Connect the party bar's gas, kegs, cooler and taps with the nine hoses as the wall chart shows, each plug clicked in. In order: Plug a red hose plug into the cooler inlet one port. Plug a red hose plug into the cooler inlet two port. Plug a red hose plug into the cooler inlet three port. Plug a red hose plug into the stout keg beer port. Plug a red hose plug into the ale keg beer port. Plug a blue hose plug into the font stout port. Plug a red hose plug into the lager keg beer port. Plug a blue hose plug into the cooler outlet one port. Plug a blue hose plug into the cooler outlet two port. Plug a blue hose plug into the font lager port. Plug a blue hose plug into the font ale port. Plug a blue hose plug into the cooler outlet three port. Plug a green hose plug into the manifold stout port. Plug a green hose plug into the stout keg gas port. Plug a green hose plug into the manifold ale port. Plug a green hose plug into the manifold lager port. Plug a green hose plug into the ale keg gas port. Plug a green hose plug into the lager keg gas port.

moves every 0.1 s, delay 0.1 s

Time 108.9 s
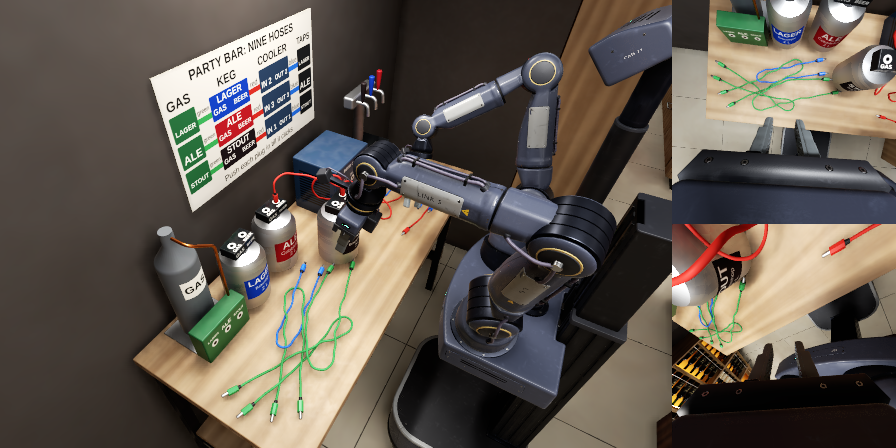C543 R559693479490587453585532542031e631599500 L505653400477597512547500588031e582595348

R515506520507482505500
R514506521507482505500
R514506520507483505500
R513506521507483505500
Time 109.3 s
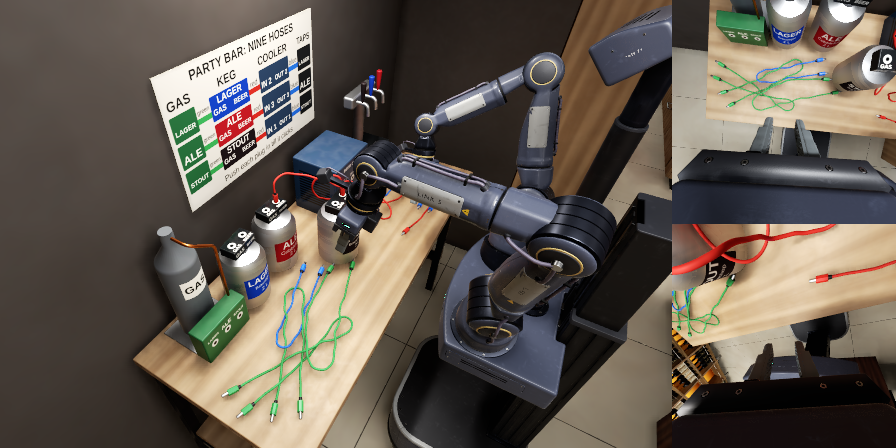C543 R565696488495591460568533565031e632599501 L505653400477597512547500588031e582595348

R512506521507483505500
R512506521506482506500
R512506521506482507500
R511506521506483507500
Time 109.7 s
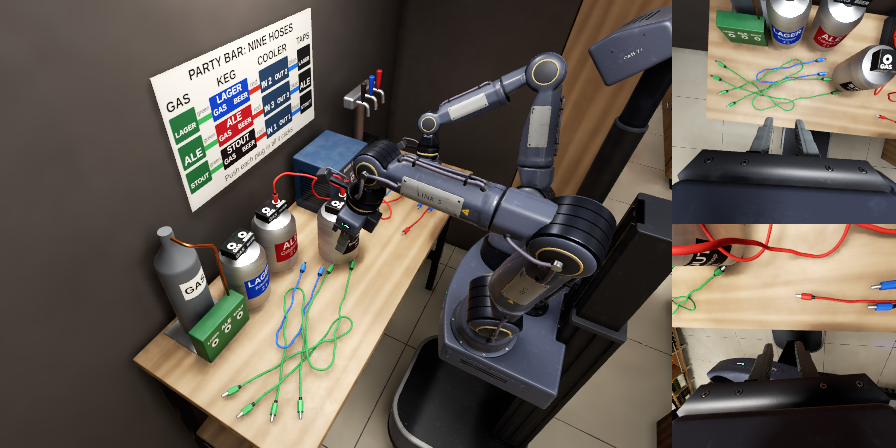C543 R569698496497594466549531582031e634599501 L505653400477597512547500588031e582595348

R510506521506483507500
R509506521506483507500
R509506521506483507500
R509506520506483507500
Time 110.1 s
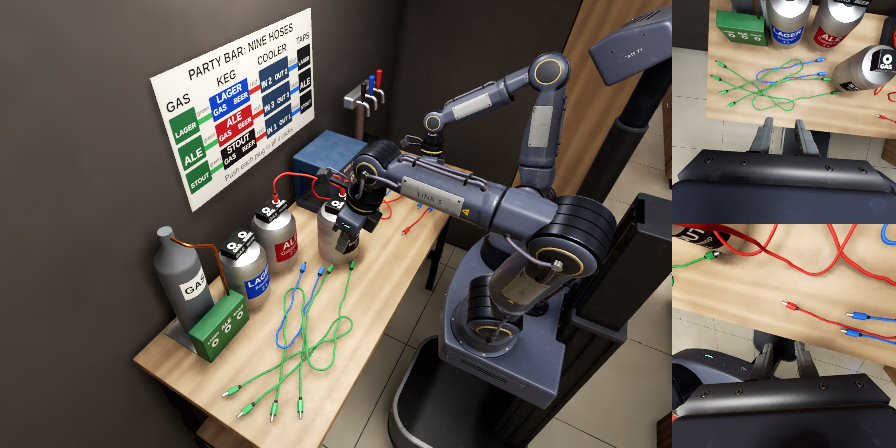C543 R573701506494596473523528593031e637599501 L505653400477597512547500588031e582595348

R509507520505483508500
R508507521504482509500
R507506520504483509500e507504506
R506507520504483509500e506504506
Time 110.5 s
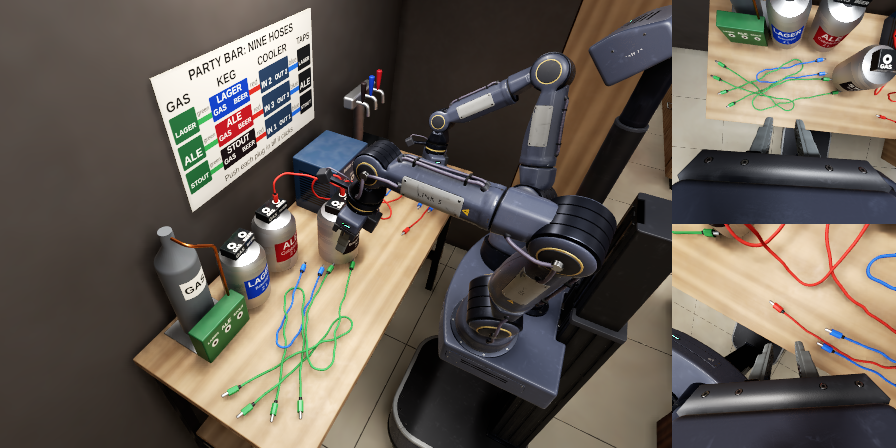C543 R576704515489597477495523597031e639600502 L505653400477597512547500588031e582595348

R506508520504483509500e504504506
R505508519503483509500
R505508519502483509500
R505508519502483509500
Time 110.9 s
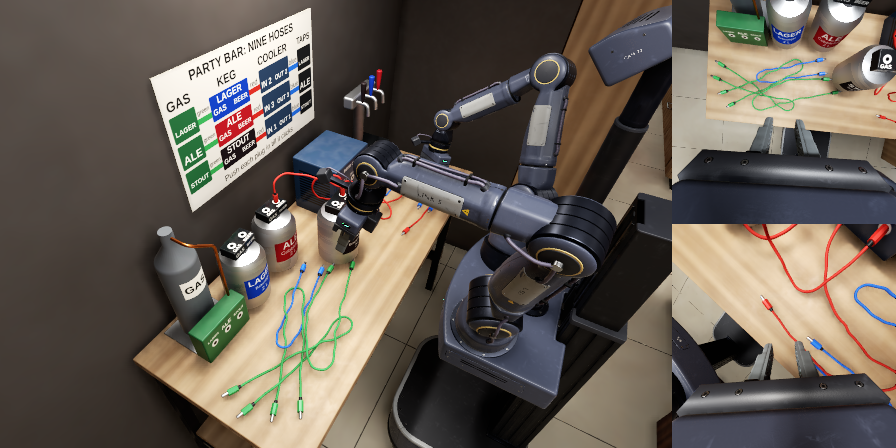C543 R578708524481595477464515592031e641602506 L505653400477597512547500588031e582595348

R504509517501483509500
R504510516501483509500
R503511516500483509500
R503512516500482508500
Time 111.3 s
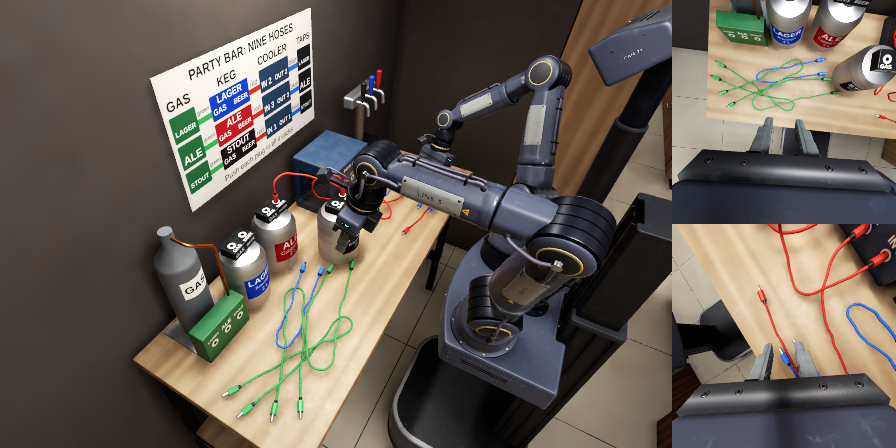C543 R580712531475593473443509582031e642605511 L505653400477597512547500588031e582595348

R503514514501482506500
R503516512501481505500
R503519510501481504500
R503521508501482503500
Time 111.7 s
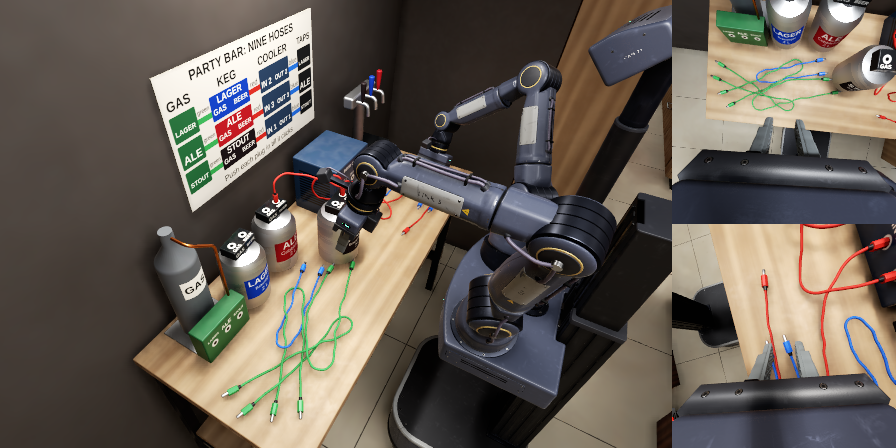C543 R581720538476591466421502561031e641615522 L505653400477597512547500588031e582595348

R502521504501484502500
R501520501501490500500
R501518500
R500510499500499500500
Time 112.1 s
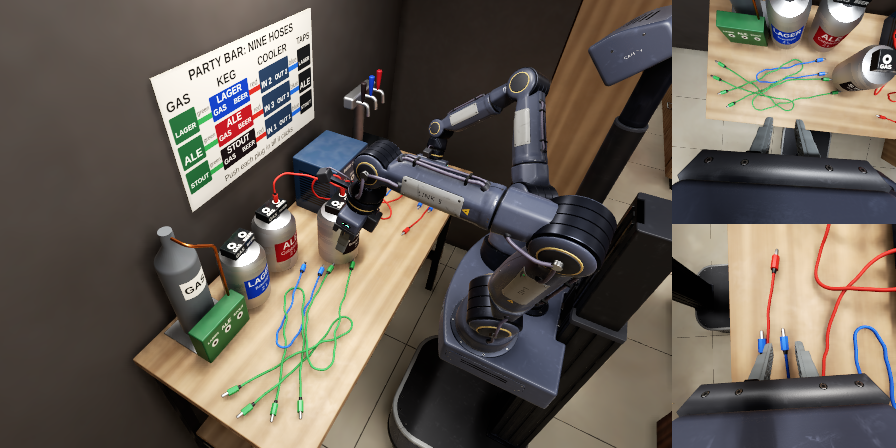C543 R581728539481591463412501547031e639620527 L505653400477597512547500588031e582595348

R500503499
hold
R501499499
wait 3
R500508498501499501500
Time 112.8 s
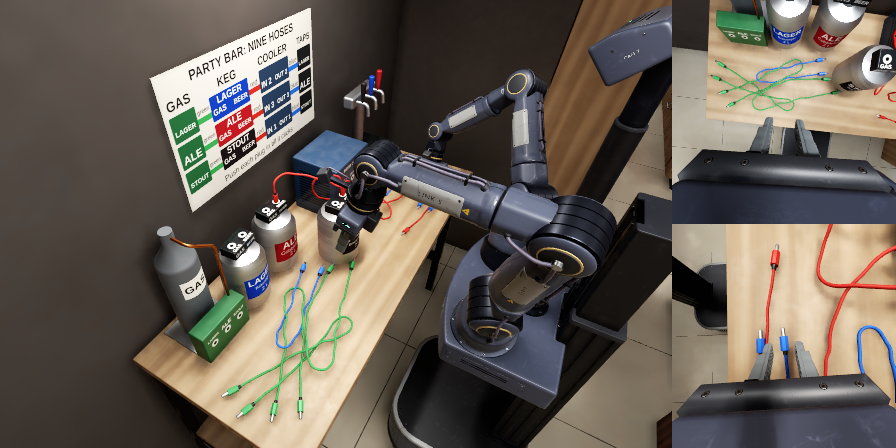C543 R581730539481591462412501547031e638622529 L505653400477597512547500588031e582595348

R500517497501498501500
R501516498500498500500
R501509499
R501506499
